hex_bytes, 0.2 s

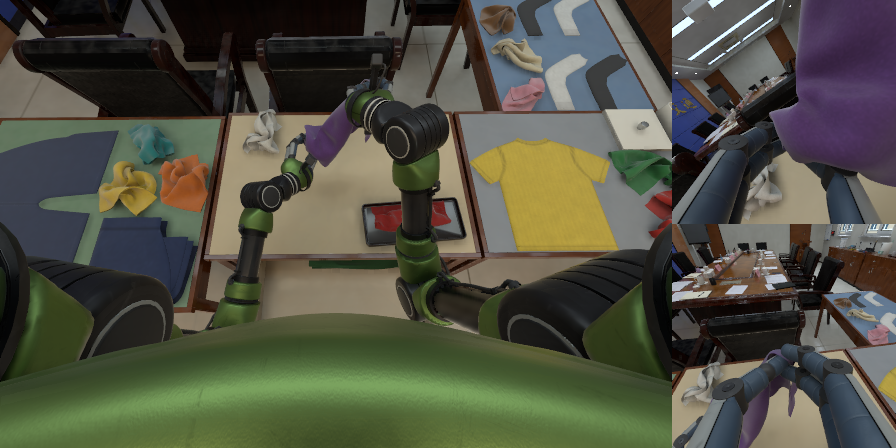R 74 437 486, 10 42 90, 99 -6 -8, 0, tips 0 -4 145, 12 5 147, -12 1 146. L -86 628 494, 14 10 99, 77 61 -17, 0, tips 0 7 146, 12 -4 148, -12 -2 148. Base. Head 0 69. Camera 1638, 0 93 36, 100 0 0

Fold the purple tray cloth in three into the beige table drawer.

79F8628278B480D7BDFFF8008008008008008008008008008737287D57DB7A498BFFF800800800800800800800800800800800800800800
